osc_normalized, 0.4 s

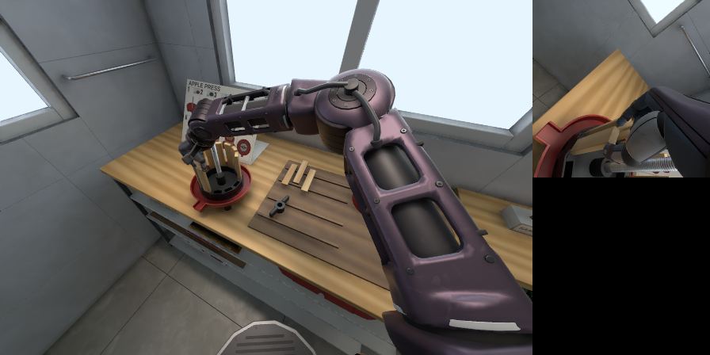R 538 180 182, 13 -5 -99, 52 85 3, 17, tips 13 19 104, 13 60 106, 5 36 59, -8 35 53, -18 33 48. Base. Camera 133 -4 526, 71 -3 -70, -4 -100 0

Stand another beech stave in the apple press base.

[-0.012, 0.008, 0.031, 0.000, 0.000, 0.000, 0.59, 0.000, 0.000, 0.000, 0.000, 0.000, 0.000, 0.000, -0.001, 0.013, 0.000, -0.004, 0.017, 0.003, -0.005, 0.007, 0.000, 0.000, 0.000]
